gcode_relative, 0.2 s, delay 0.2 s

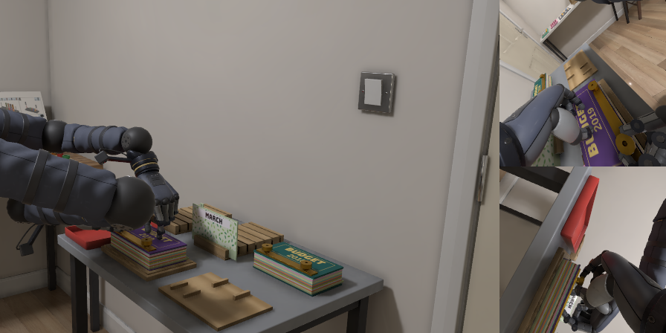R 446 6 71, 86 -37 -34, 40 92 0, 5, tips 15 34 122, 15 65 124, 6 44 66, -10 40 58, -21 40 53. L 511 -52 69, 0 0 -100, -18 98 0, 22, tips 15 -21 124, 15 -72 125, 6 -44 74, -10 -40 66, -21 -39 60. Base. Camera 104 -1150 482, 50 84 -21, 86 -51 4

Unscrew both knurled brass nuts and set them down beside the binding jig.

T1 G91 G1 X-0.8 Y-0.2 Z0.0 A-0.1 B0.0 C4.8 S0.0
T1 M100 (middle) 0.0 1.0 -1.5
T2 G91 G1 X0.0 Y0.0 Z0.0 A0.0 B0.0 C0.0 S24.3
